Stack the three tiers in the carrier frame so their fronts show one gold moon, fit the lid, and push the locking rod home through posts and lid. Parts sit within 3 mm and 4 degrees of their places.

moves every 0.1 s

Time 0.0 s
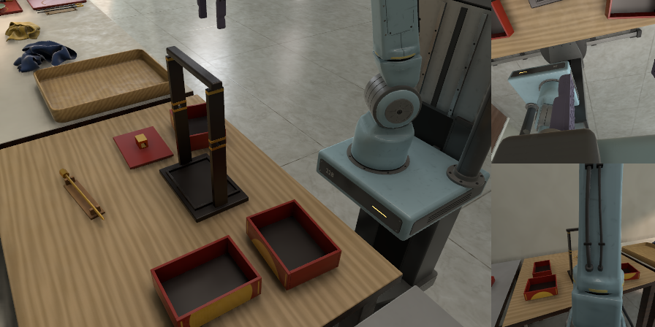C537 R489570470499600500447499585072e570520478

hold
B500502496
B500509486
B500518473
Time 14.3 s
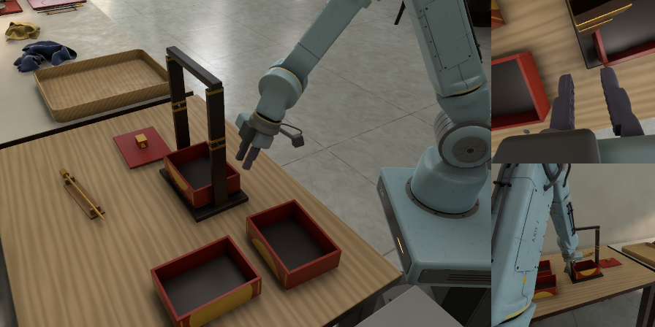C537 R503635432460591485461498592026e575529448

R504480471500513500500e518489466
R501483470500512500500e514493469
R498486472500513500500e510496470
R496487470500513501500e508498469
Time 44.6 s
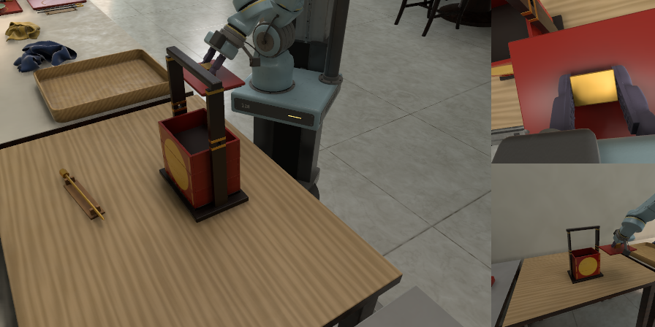C537 R478610495444576466448500586036e553525560

R531493459500499500500
R528500456
R526504454500499500500
R522508455
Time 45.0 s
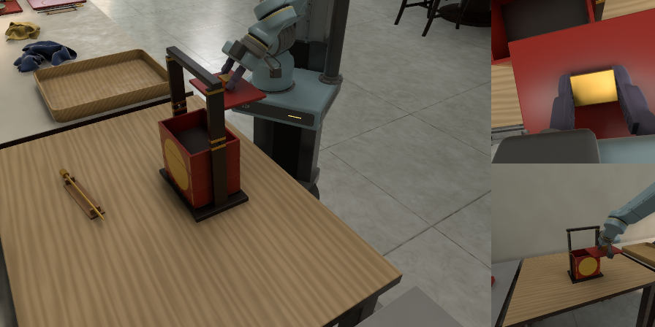C537 R492610474445576466448500585036e561530551

R519510458500499500500
R512510466
R505507475500499500500
R500504486
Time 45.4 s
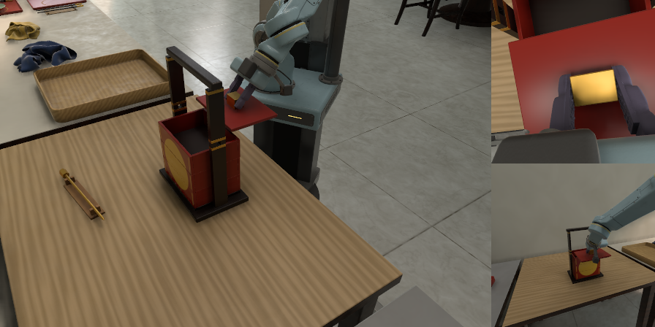C537 R496614460445576465447500585036e563537540

hold
hold
hold
hold
R491500496500500499500
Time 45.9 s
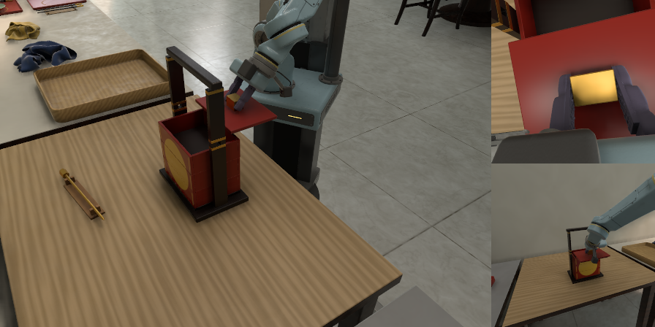C537 R496614460445576465447500585036e563538539

R481501490500501499500
R473503485
R472504482
R470504481
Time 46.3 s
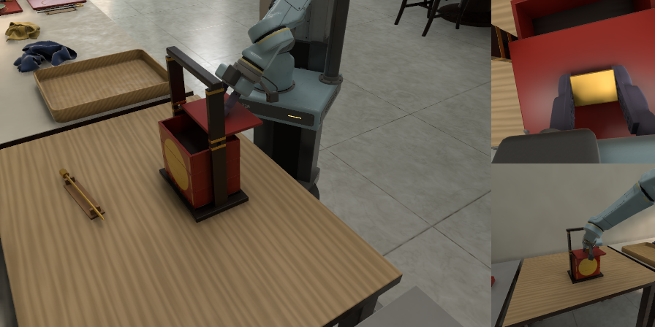C537 R486615454445576466447500585036e555540531

R470503482
R476502485
R482502489
R491501494
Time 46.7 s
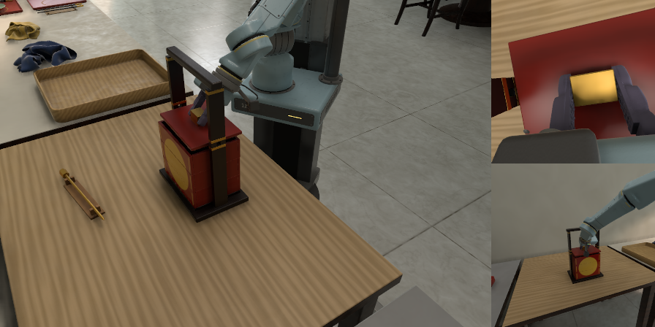C537 R475616447445576466447500585036e546543524

hold
hold
hold
R500502501500499500500
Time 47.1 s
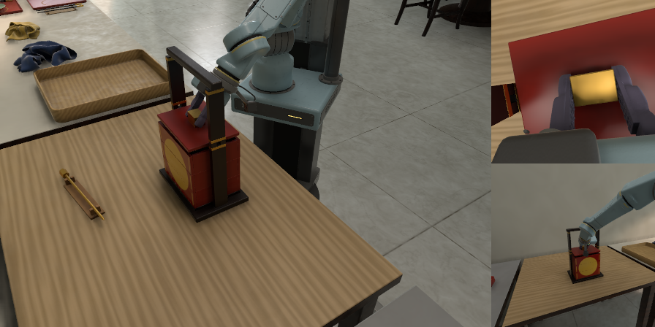C537 R475616446445576466447500585036e546543524

R501505501
R501506500
R501505500
R500503500
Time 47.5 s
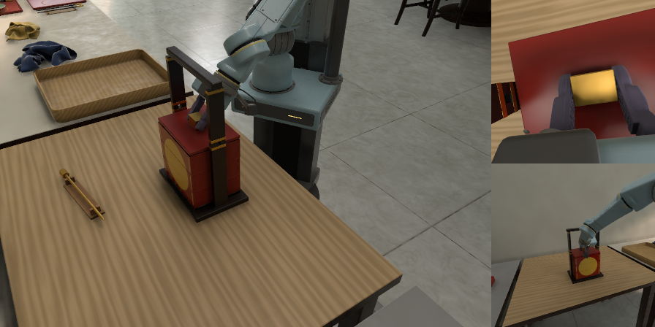C537 R475619446446576465447500585036e546544523

hold
R500500500
hold
R500500500500500500512
hold
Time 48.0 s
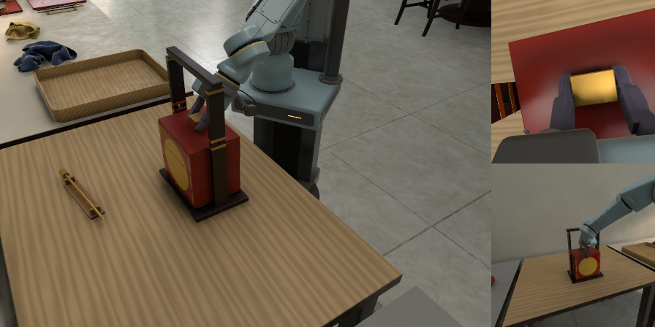C537 R475619446445576465447501585039e546544523

hold
hold
R501499501
R505494502
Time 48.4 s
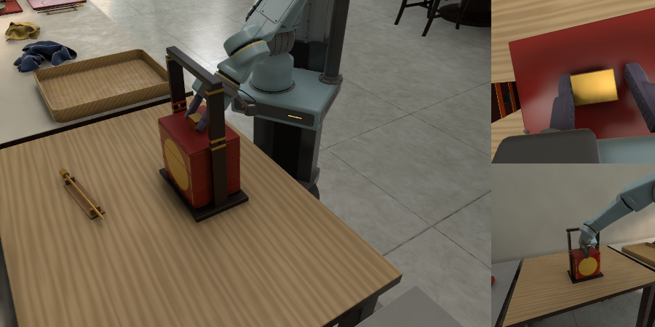C537 R475619447446576465447501585048e546544523

R511487503
R517479507
R519474511500499500482
R516477516500498500500
